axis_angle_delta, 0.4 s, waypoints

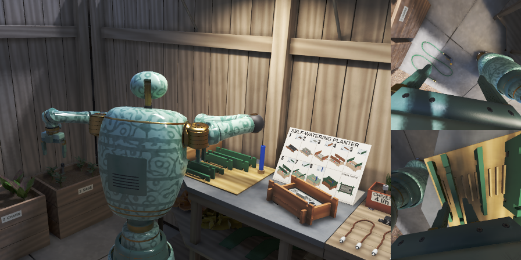R 381 -184 95, 0 -1 -100, 91 -42 0, 32. L 175 574 100, 0 0 -100, 0 -100 0, 110. Base. Camera -1385 -632 813, 92 25 -29, 27 -96 3

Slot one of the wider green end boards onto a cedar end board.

right position: 0.2 0.3 -3.8; rotation: 0.47 0.05 0.88 1.0
left position: 0.0 0.0 0.0
base: 0.0 0.0 0.0
